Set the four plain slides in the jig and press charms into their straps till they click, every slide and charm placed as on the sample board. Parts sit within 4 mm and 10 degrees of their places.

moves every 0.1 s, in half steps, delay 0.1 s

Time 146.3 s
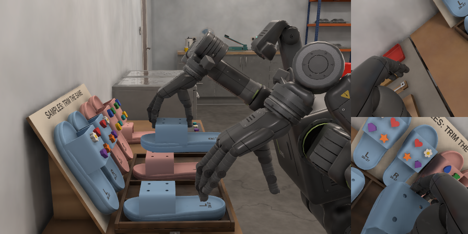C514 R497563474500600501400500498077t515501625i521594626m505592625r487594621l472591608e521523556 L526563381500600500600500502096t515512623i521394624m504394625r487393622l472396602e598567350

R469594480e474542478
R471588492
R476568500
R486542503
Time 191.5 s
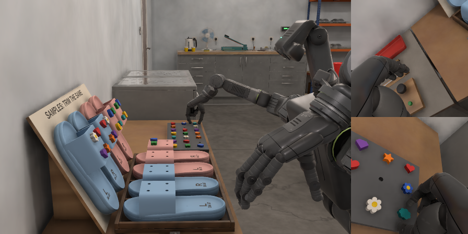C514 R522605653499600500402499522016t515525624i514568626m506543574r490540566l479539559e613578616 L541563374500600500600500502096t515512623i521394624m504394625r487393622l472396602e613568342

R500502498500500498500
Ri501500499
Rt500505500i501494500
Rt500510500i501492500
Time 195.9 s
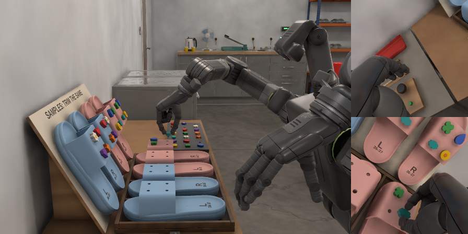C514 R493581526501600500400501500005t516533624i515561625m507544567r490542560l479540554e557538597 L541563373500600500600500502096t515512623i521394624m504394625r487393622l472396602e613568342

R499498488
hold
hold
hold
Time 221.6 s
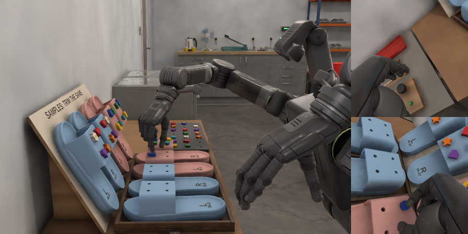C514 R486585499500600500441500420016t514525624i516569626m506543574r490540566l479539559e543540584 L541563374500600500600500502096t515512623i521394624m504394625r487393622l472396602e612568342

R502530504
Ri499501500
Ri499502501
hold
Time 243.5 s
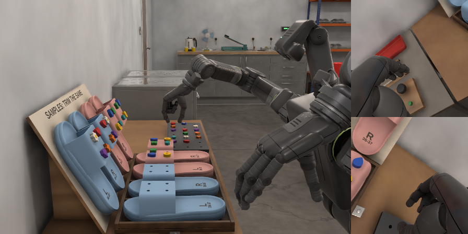C514 R498581565500600500400500507016t515525624i515568625m506544574r490540566l479539560e580550612 L541563374500600500600500502096t515512623i521394624m504394625r487393622l472396602e613568342

R503534598500486500500
R503546594502486500500
R502556586502488502500
R500562576500488502500
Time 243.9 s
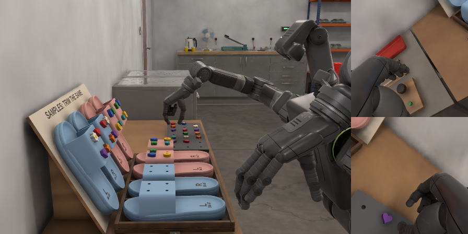C514 R498589586500600500400500497016t515525624i515568625m506544574r490540566l479539560e590561616 L541563374500600500600500502096t515512623i521394624m504394625r487393622l472396602e613568342

R502564554500490500500
R502558532
R501548512
R502536504
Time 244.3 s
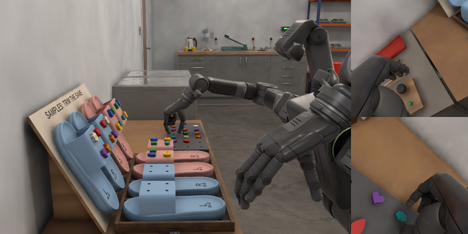C514 R498602596500600500400500491016t515525624i515568625m506544574r490540566l479539560e596566617 L541563374500600500600500502096t515512623i521394624m504394625r487393622l472396602e613568342

R502520500
hold
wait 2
Rt500505500i500496500
Rt500510500i500490500
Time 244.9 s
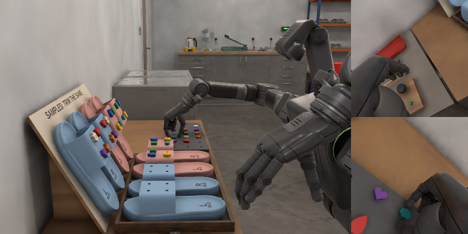C514 R498605596500600500400500491016t515525624i515568625m506544574r490540566l479539560e597567617 L541563374500600500600500502096t515512623i521394624m504394625r487393622l472396602e613568342

Rt500502500i500499500
Rt501506499i501493499m500500498r500501498l500500498
Rt501507498i501492498m500500497r500500497l500500497
Rl501500497
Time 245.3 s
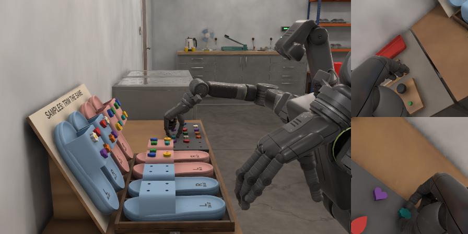C514 R498605596500600500400500491008t515531624i515564625m506544574r490540566l479539559e597567617 L541563374500600500600500502096t515512623i521394624m504394625r487393622l472396602e613568342

Rm500500497r500500497l501500497
Rm500500497r500500497
Rm500500497l500500498
R502496498m500500497r500500497l500500498
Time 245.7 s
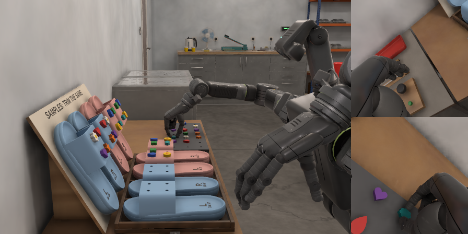C514 R498605596500600500400500491004t515533624i515561625m507544570r491540562l479539555e597567617 L541563374500600500600500502096t515512623i521394624m504394625r487393622l472396602e613568342

R502486498m500500497l500501498
R500468496
R501452488m500500497r499501498l500501499
R501446464
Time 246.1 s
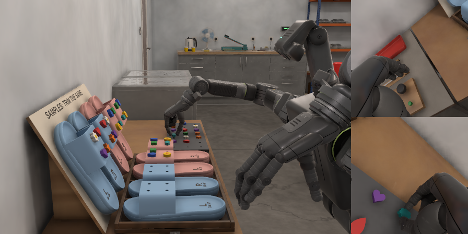C514 R498601596500600500400500491004t515533624i515561625m507544566r491540559l479540553e597566617 L541563374500600500600500502096t515512623i521394624m504394625r487393622l472396602e613568342

R497450432
R497456410
R495458403500502500500r500502499l500501499
R495458399
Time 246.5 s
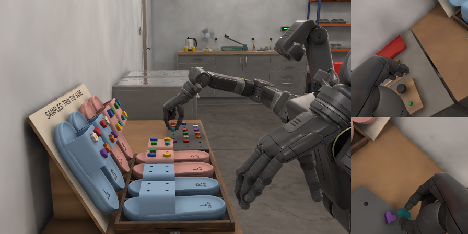C514 R497592581500600500400500492004t515533624i515561625m507544565r490541558l479540553e591563617 L541563374500600500600500502096t515512623i521394624m504394625r487393622l472396602e613568342

R495458399500502500500e445458482
R497460400500502500500e443450478
R497460398500502500500
R497468398498502500500
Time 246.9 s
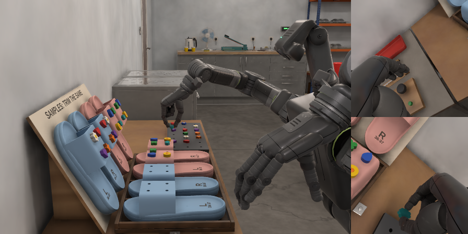C514 R496583560500600500400500493004t515533624i515561625m507544564r490543557l478541552e580554613 L541563374500600500600500502096t515512623i521394624m504394625r487393622l472396602e613568342

R496474395498502500500
R495480397e431450451
R496486395500502500500e434450447
R498492396500504500500e432454439
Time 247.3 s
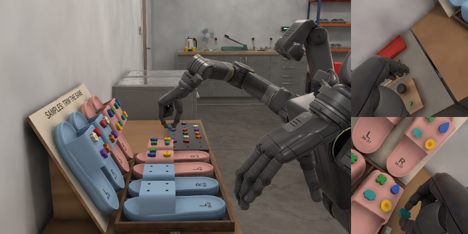C514 R495579537500600500400500495004t515533624i515561625m507544564r490543557l478541552e566544605 L540563374500600500600500502096t515512623i521394624m504394625r487393622l472396602e613567342

R496500393e433458433
R495504397e437464429
R497510406498502502500e445474434
R498512422e454480439
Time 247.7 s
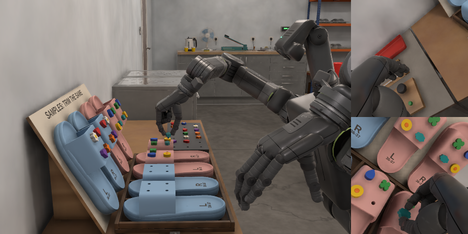C514 R494579515501600500400501497004t515533624i515561625m507544564r490543557l478541552e552535591 L541563373500600500600500502096t515512623i521394624m504394625r487393622l472396602e613568342

R500510444e467488453
R500504470500500500500
R501500490
hold
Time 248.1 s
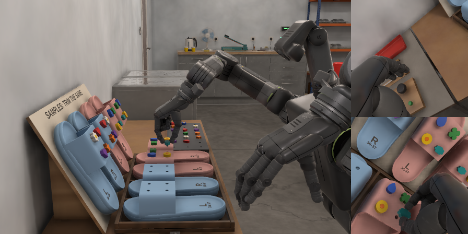C514 R493581504500600500400500497004t515533624i515561625m507544564r490543557l478541552e545532581 L541563373500600500600500502096t515512623i521394624m504394625r487393622l472396602e612568342

hold
R502508502500502500500
R502518504500504500500
R504522504500504500500
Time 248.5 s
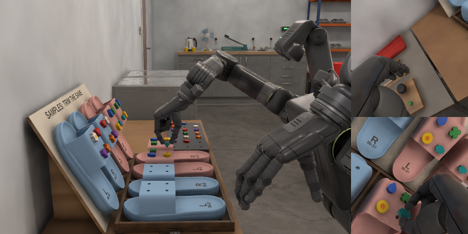C514 R493583504500600500400500498004t515533624i515561625m507544564r490543557l478541552e545532581 L541563374500600500600500502096t515512623i521394624m504394625r487393622l472396602e612568342

R502520504500504500500
R502518502
R502514502
hold
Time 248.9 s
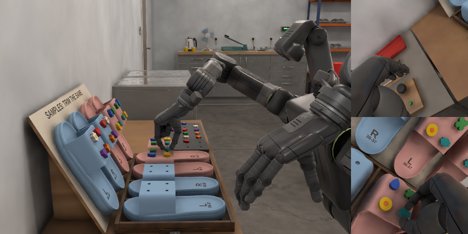C514 R493587505500600500400500501004t515533624i515561625m507544564r490543557l478541552e543534581 L541563374500600500600500502096t515512623i521394624m504394625r487393622l472396602e612568342

hold
hold
Rt500503499i501497499
Rt500499500i500499500
Ri500501500
